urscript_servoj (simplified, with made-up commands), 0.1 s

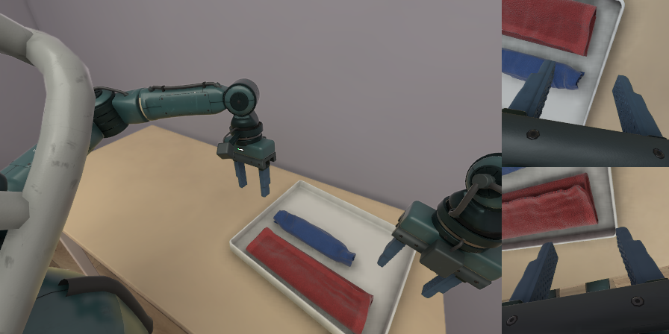R joints 127 55 -117 99 -63 86 43, 456 -270 190, 2 14 -99, -8 -99 -14, 60. L joints 106 25 -90 86 109 -90 57, 483 56 192, -1 -16 -99, 8 98 -16, 60. Torso joints 277. Base. Camera 133 -185 548, 66 48 -58, 59 -81 1
right: servoj([2.2220, 0.9635, -2.0443, 1.7255, -1.1076, 1.4955, 0.7559])
right: rq_move(116)
left: servoj([1.8450, 0.4380, -1.5643, 1.4994, 1.8999, -1.5705, 1.0030])
left: rq_move(117)
set_torso([0.277])
set_base([0.000, 0.000, 0.0000])

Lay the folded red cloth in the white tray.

right: servoj([2.2359, 0.9617, -2.0369, 1.7055, -1.0964, 1.5239, 0.7439])
left: servoj([1.8742, 0.4391, -1.5738, 1.4817, 1.9262, -1.5838, 0.9880])
set_base([0.000, 0.000, 0.0001])
